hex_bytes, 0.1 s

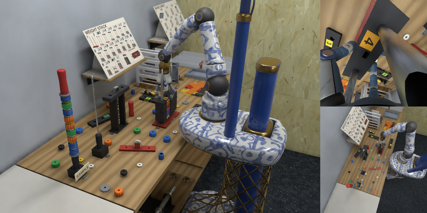R 20 798 1659, -2 100 0, -90 -2 43, 53, tips 0 -50 147, 19 16 145, -26 15 145. Base. Camera 955, 0 46 89, 100 0 0

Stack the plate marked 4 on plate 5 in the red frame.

8008008008008008009CB8008008008138048017F08057FF800800800
